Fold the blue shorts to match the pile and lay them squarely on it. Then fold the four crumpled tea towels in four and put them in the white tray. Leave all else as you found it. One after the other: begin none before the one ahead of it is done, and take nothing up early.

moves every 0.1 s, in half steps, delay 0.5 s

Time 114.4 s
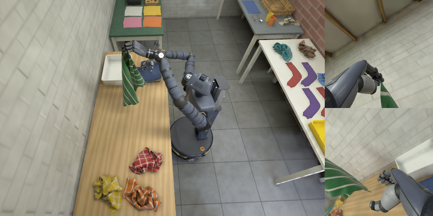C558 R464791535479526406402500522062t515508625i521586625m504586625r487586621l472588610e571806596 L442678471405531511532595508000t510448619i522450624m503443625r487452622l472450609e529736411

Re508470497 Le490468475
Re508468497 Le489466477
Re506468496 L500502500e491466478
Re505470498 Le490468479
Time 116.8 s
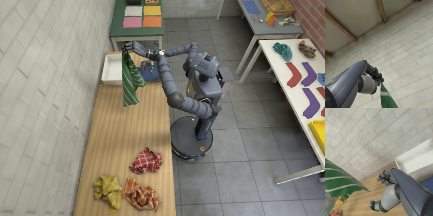C558 R464791535479526406402500522062t515508625i521586625m504586625r487586621l472588610e576776593 L442678471405531511532595508000t510448619i522450624m503443625r487452622l472450609e518700390

R501498498
hold
hold
hold
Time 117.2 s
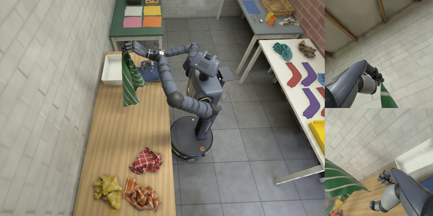C558 R464791535479526406402500522062t515508625i521586625m504586625r487586621l472588610e576775592 L442678471406531511532595508000t510448619i522450624m503443625r487452622l472450609e518699390

hold
R499498497 L499500497505498498500
R499498493 L497502496512496499500
R497498487500502500500 L494504495519494498500
R496496485 L493504492523492498500
R497496483 L493504492526492497500
R497496483500502500500 L493506492526492497500
R497496483 L493504492526492497500
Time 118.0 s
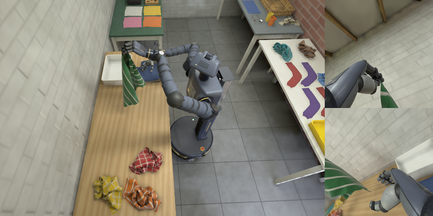C558 R464791535479526406402500522062t515508625i521586625m504586625r487586621l472588610e576775593 L442679471406531511532594512000t510448619i522450624m503443625r487452622l472450609e517700391

R497496483500502500500 L493504492526492497500e490506515
R497496483500502500500 L491506491526492497500e492504516
R497498483500502500500 L491506491526492497500
R497498483500502500500 L493506492526492497500
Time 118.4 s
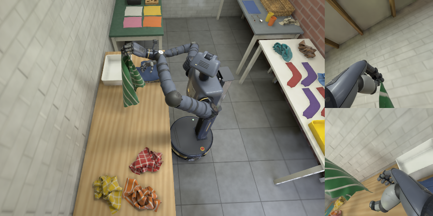C558 R463790531477526406403500523062t515508625i521586625m504586625r487586621l472588610e574773593 L440680469406531511533589531000t510448619i522450624m503443625r487452622l472450609e514702394

R496496485500502500500 L493504492526492497500e500500518
R496496485500502500500 L491506491526492497500e508488515
R497496483500502500500 L493504492526492497500e512484517
R497496483500502500500 L495504493526492497500e510486516
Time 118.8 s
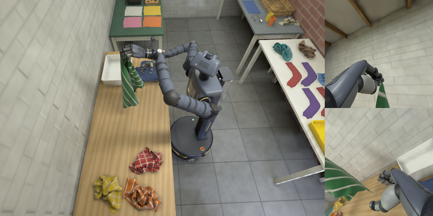C558 R463789528476526406403500525062t515508625i521586625m504586625r487586621l472588610e572770594 L438681467405530512532581549000t510448619i522450624m503443625r487452622l472450609e512704397

R497496483500502500500 L493504492526492497500e505494516
R497496483500502500500 L491504491526492497500e504496515
R497496483500502500500 L492506494524492496500e505494516
R497496483500502500500 L493504492524492496500e504496515
